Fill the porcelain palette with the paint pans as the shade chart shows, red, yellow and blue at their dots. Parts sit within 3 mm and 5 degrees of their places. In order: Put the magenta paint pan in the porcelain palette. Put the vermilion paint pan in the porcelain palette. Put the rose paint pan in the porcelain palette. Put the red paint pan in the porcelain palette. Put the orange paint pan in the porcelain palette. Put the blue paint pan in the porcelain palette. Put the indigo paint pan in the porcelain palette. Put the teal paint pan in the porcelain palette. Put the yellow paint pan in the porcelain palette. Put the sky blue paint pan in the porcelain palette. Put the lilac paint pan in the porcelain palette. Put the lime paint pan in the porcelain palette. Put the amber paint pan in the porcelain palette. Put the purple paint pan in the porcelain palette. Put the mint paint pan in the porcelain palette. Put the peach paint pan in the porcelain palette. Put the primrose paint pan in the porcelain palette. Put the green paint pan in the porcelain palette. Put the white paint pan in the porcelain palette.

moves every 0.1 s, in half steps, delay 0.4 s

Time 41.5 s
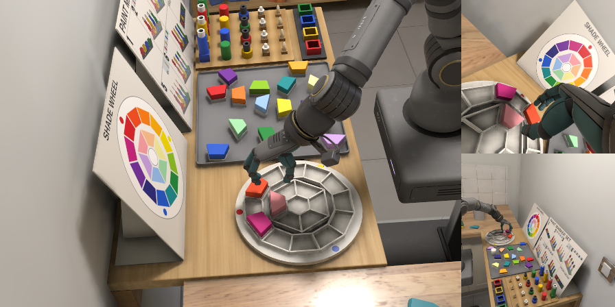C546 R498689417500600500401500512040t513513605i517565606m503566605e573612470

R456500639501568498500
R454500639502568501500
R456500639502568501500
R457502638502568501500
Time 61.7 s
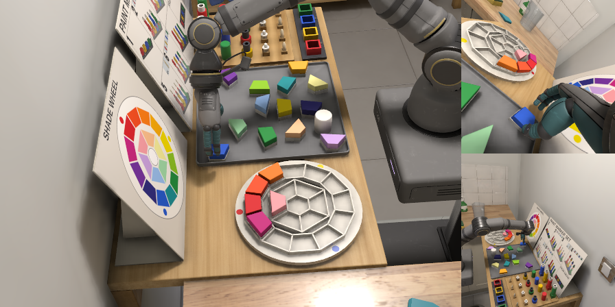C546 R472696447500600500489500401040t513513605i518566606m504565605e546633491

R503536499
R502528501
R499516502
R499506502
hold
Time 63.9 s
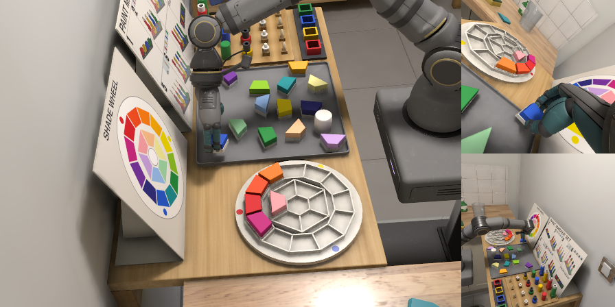C546 R473693447500600500488500401025t513521604i517558605m503559605e547632490

R550494423500592500500t500509498
R551496427500590500500t501514497i500490498m500495499
R549498431500584500500t502522493i500486496m500493497
R548498435500580500500t502524492i500484495m500492497
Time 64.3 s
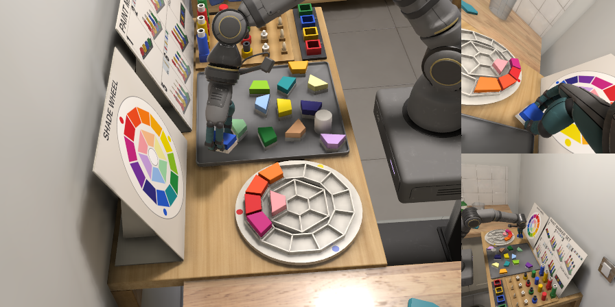C546 R478687439500600501454501411026t513520604i517559605m503559605e557621486

R547498437498578499500
R550498435497580501500t502522493i499485496m500493498
R556496431499586502500i499486496e512502456
R562496427501594503500t502519494i499487496
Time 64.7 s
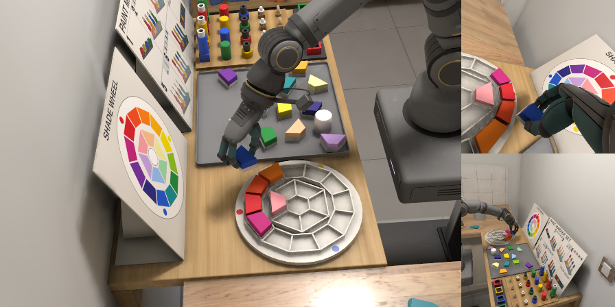C546 R487686425501600501415501448025t513520604i518558605m504559605e573612473

R567496425501600503500t502517495i500488497m500494498
R571498426499604502500t502515496i500489497m500495498
R575500426499604502500i500490498m500495499
R575502430500600500500t501514497i499491498
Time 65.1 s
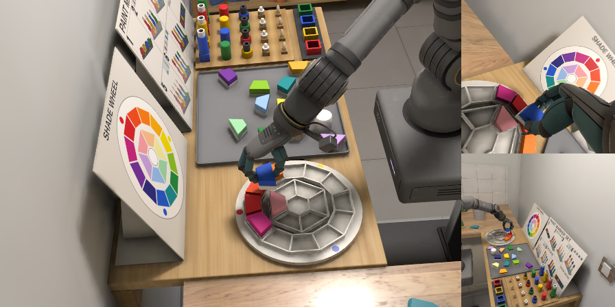C546 R497686414501600500400501495025t512520604i518558605m504559605e579611465

R567504442500586500500i499490498
R553508456500570500500
R537512471500550500500i500491498
R523518483501532498500t501513497i500492498m500496499
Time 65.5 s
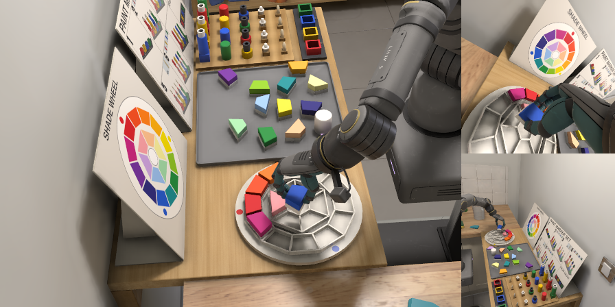C546 R510686400500600500417500555026t513520604i518558606m503559605e574615453

R512530492501516498500t501512498m500497499
R503534499t501511498i500493498
R499526502t501510498
Rt501509498i499494499
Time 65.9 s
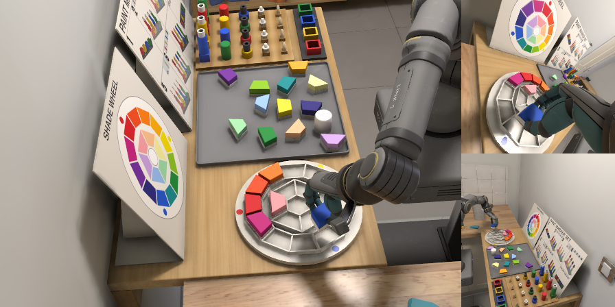C546 R519688392500600500446500584026t513520605i518558606m503559605e570622441

hold
Rt501511498
Ri500493498
hold
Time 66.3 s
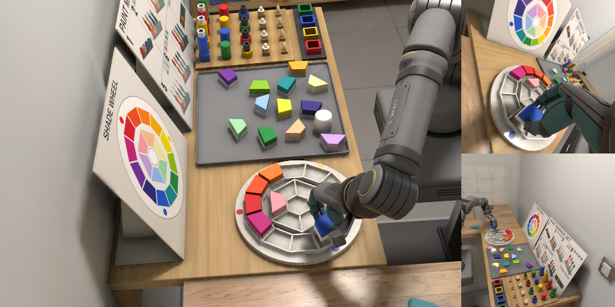C546 R520693391500600501450500587026t513519605i518558605m503559605e569625438

Rt501510498
hold
Rt501512497
Rt501513497i500492498
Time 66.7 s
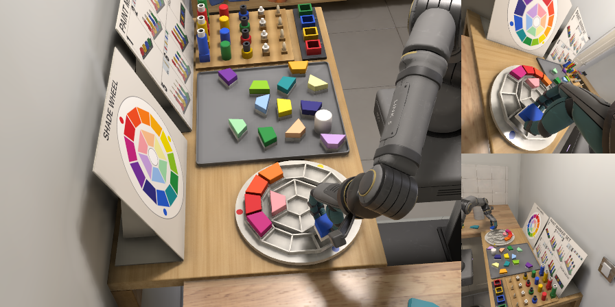C546 R520693391500600500450500587026t513519605i517558606m503559605e569625438

Rm500496499
Rt501514497
Ri499491498
Rt501513497
R499504504
R499510504
R500518504t501512497i500492498
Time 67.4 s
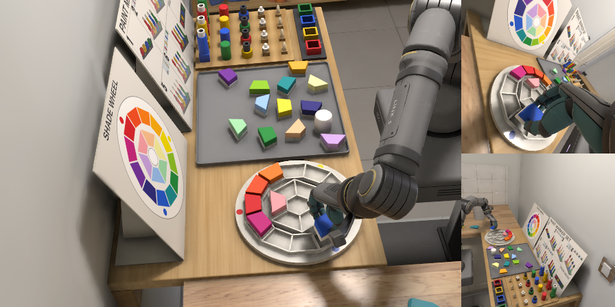C546 R520693391500600500450500586026t513520605i518558606m503559605e569625438

R500522504t501511497
R499524502
R499522502t501512497
R499520502t501515496i500490497m500495498
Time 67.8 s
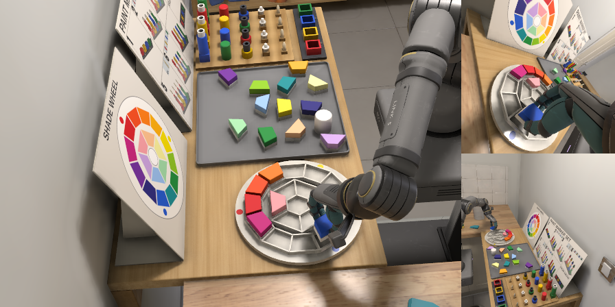C546 R520694391500600500450500586026t513520605i517558606m503559605e568625438

R499516502t501518495i500488497m500494498
R499510502t501519495
R499504502t502520495i499488497
Rt502519495
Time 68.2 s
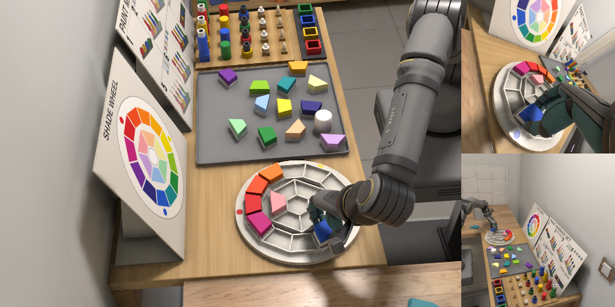C546 R520698392500600501450500587026t513520604i518558605m503559605e568626437

Rt502518495i499489497
Rt501516496i499490497
Rt501514497i500491498m500496499
Rt500506499i500496499m500498499
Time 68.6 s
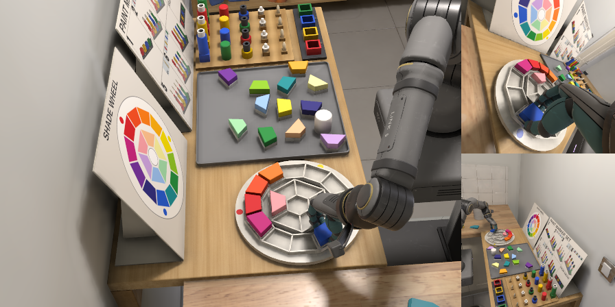C546 R520700392500600500450500586026t513520604i518558605m503558605e568627437

Rt500500499i501500500m500501500
Rt500499500i500501500
Rt500499500i500502500m500502500
Rt500498500i500502500m500502500
Rt500497500i500504500m500504500
Rt500495500i500505500m500505500
Rt500497500
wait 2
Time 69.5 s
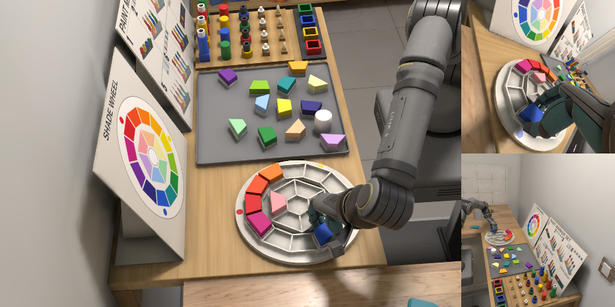C546 R520700392500600500450500586031t513517605i518560606m503561605e568627437

R499476502
R499444502
R500432513498504499500
R501444530500508500500
